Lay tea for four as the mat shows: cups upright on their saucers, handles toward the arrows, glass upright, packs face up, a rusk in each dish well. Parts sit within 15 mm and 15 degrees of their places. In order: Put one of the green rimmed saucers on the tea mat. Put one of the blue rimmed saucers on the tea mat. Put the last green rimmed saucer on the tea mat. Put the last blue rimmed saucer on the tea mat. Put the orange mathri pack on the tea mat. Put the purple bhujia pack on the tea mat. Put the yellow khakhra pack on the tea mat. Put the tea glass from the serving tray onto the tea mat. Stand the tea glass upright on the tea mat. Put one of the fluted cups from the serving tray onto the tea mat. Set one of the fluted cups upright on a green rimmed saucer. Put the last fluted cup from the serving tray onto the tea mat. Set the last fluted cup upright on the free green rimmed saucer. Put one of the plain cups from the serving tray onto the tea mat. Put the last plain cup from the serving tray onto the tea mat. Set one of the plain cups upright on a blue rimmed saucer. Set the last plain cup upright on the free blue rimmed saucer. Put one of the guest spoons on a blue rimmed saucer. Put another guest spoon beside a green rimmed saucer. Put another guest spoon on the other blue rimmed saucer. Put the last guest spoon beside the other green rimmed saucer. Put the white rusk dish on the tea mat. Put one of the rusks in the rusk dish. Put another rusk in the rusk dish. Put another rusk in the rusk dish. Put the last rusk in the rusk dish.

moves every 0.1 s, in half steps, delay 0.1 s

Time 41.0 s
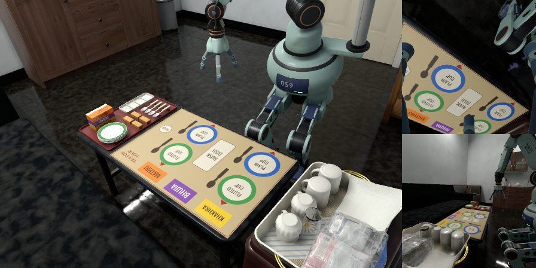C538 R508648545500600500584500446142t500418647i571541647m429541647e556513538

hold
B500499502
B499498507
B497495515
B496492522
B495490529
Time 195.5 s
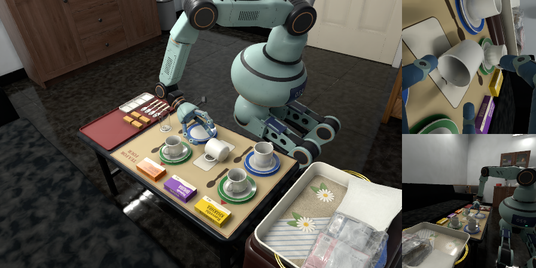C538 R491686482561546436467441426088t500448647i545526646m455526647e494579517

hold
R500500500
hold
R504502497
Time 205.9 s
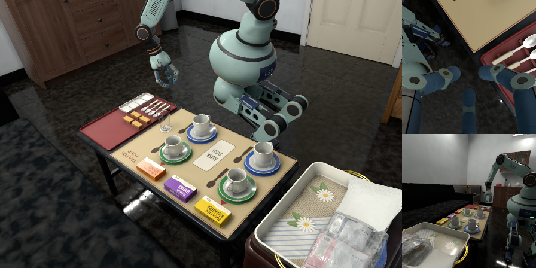C538 R451668562530595494406530514026t500479647i518511646m482510647e489541565

R475520507484434513500t500506498i495497498m505497497
R475520507484434513500t500501500i500499500m501499500
R477518508484434511500t500504499i495497498m506497498
R475518509486434511500t500507497i491495496m509495496
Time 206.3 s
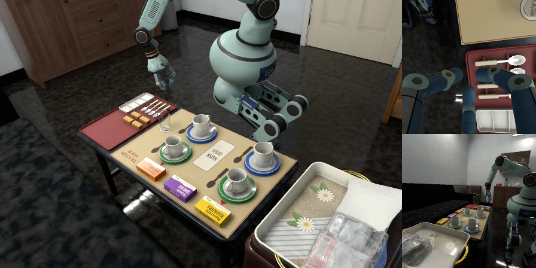C538 R446672563524597495407522469020t500482646i516509646m484509646e486544566

R475518507488434512500t500499501i500500501m499501501
R475520507488432512500i503502502
R475518507488432510500t500495502
R475518507490432510500
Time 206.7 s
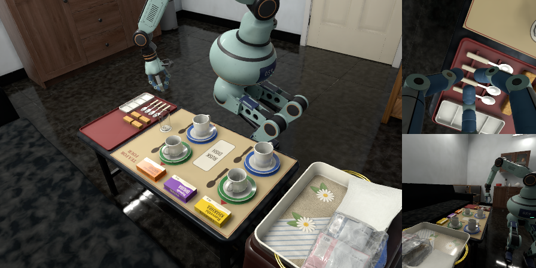C538 R439677565518598496439508421020t500482647i516509646m484509647e484547566

R475518507492434512500
R477518506492434512500
R475518507492432510500
R475520509494430509500
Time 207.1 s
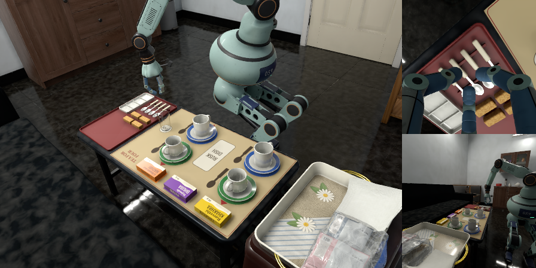C538 R434681567512599497486499401021t500481646i516509646m484510647e482550567

R475520509496432511500
R475518507496432511500
R477518506498432509500
R477518506500432508500
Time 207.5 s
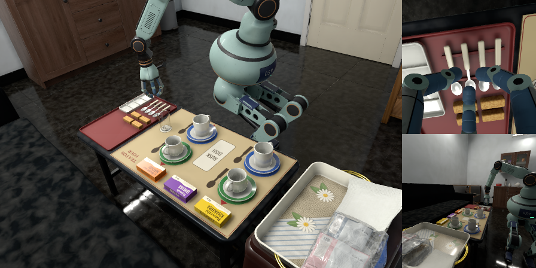C538 R428685568506600499537497407021t500481646i516509646m484510647e479554567

R475518507500434510500
R479518506500438508500
R483514505501452506500
R489508504501466504500
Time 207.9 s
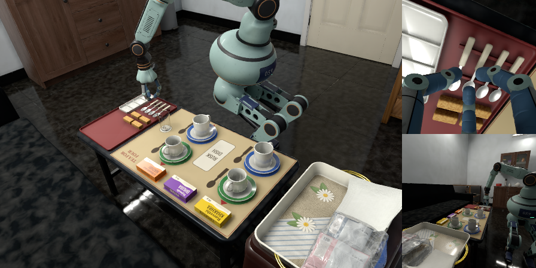C538 R424688570502600500570499428021t500481646i516509646m484510647e478557568

R494504501501482504500
hold
R500500500500500500500
hold
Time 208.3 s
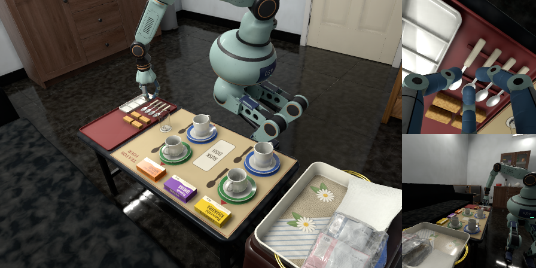C538 R423689570500600500575500434021t500481646i516509646m484510647e477558568

hold
R502524500500502500500
R502548498500504500500
R500552498500504500500
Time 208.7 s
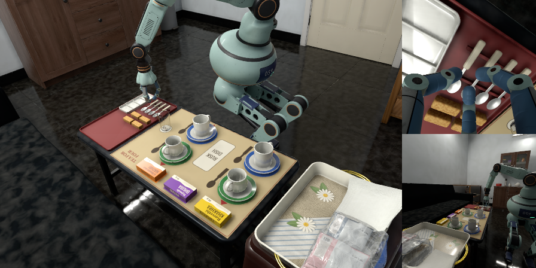C538 R423696570501600500574500433021t500481646i516509646m484510647e476562567

R500540500
R500522500
hold
hold
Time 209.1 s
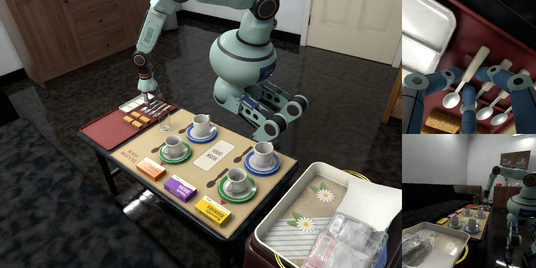C538 R423700570500600500574500432021t500481646i516509646m484510647e474566567

hold
Rt500505500i496498500m504497500
hold
Rt500505500i496498500m505497500
Rt500500499i500499500m505497500
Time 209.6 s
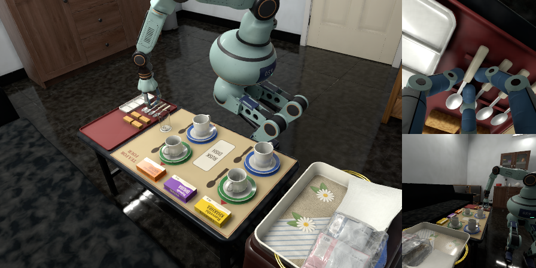C538 R423700570500600500574500432014t500485647i513508647m487508647e474566567

Rt500499500i501500500m505497500
Rm506496499
R500502500m506496499
Rm506496499
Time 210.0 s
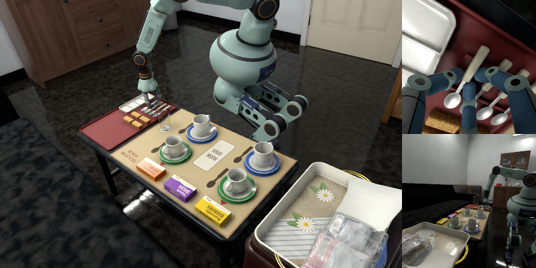C538 R423700570500600500574500432013t500483647i514508647m492505647e474566567

Rt500505498i496497498m504497497
Rt500508497i492495496m507495495
Rt500511495i489493494m509493493
Ri492495496
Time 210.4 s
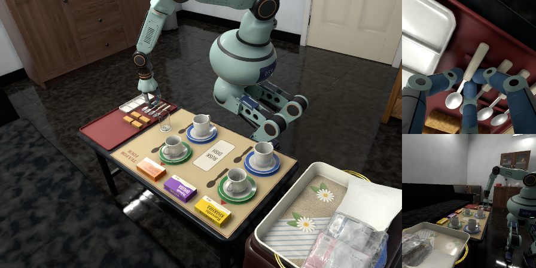C538 R423700570500600500574500432006t500484647i510506645m496505646e474566567

Rt500511495m507492494
hold
Rt500510496
hold
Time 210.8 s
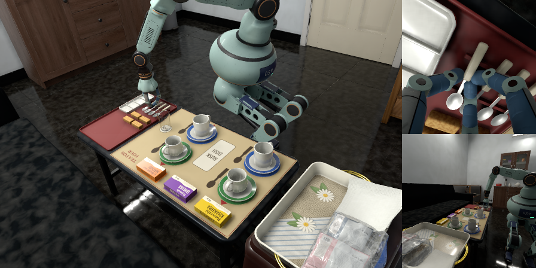C538 R423700570500600500574500432006t500484647i509506645m496505645e474566567

Ri495495497m506491495
R502486500
R502464500
R514444487
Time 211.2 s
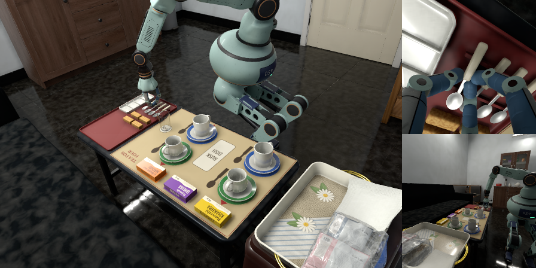C538 R423696570500600500574500432006t500484647i509506645m496504645e475563567

R534430467t500510495m505490495
R557434447500502500500
R575450431
R583464423500502498500
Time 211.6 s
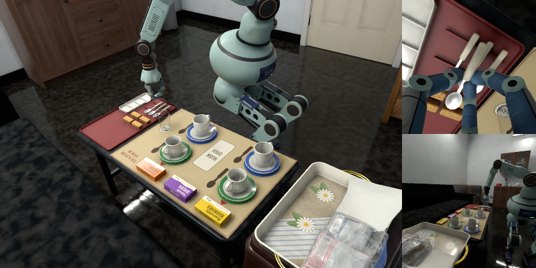C538 R437682557499600500573500431006t500484647i509506645m495504645e486549559

R584466419
R584466419500502498500t500511495i496495498
R586468419
R586474419500502498500
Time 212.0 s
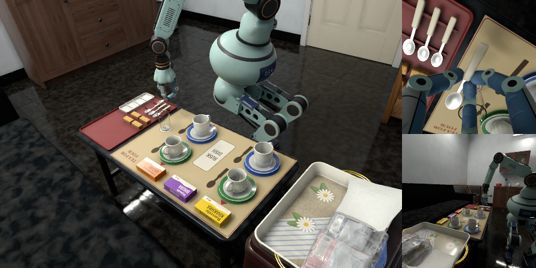C538 R454675541500600500572501431006t500484647i509506645m495504646e501539547

R588478418
R590484416498502498500i497496498m504490496
R590490416498502498500
R588498416
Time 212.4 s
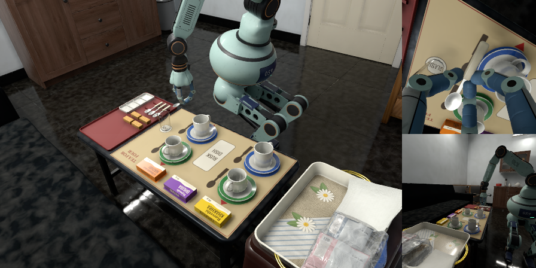C538 R476671520500600500571500429005t500484647i509506645m496504646e518534537

R588504416500502498500
R586510417
R588516416498502498500
R588522416498502498500t500512494i497495498m503491496
